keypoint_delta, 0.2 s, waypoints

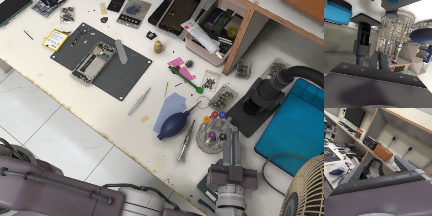R 215 378 -25, 14 6 99, 70 -71 -6, 110. L 181 708 220, 13 13 98, -99 -3 13, 8. Camera 1670, -1 92 39, 100 1 0

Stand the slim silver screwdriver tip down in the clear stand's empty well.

R501500500497499500500501501 L499501500491500501511501498
